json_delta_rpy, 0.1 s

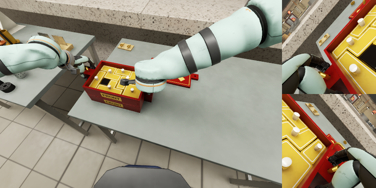R 491 -21 94, 1 0 -100, 97 -24 1, 45, tips 12 11 104, 20 68 105, 5 68 105. L 562 262 93, 1 0 -100, -97 24 -1, 44, tips 13 -11 105, 20 -67 105, 6 -67 106. Base. Camera 203 5 472, 55 3 -83, 4 -100 -1

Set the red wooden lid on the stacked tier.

{"right": {"position": {"x": 0.1, "y": 0.0, "z": 8.0}, "grip": 0.56}, "left": {"position": {"x": 0.1, "y": 0.0, "z": 7.0}}}
